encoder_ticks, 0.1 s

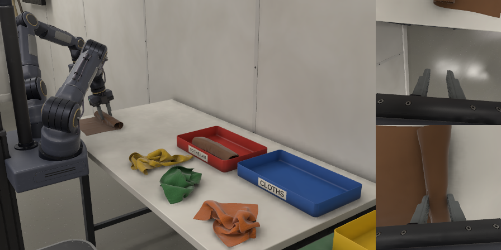R joints -48 75 14 62 -41 60 -13, 417 263 838, 20 0 -98, 98 0 20, 33. L joints 58 22 28 85 -28 61 -114, 413 526 942, 10 1 -100, -100 0 -10, 30. Torso joints 482. Base. Camera -380 -1702 1504, 51 79 -33, 84 -55 -2
1502,2903,2203,2755,1585,2728,1895,33,2712,2298,2369,3018,1734,2743,756,30,482,0,0,2048

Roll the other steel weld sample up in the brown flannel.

1440,2879,2139,2824,1521,2660,1995,27,2712,2298,2368,3018,1733,2743,756,30,483,0,0,2048
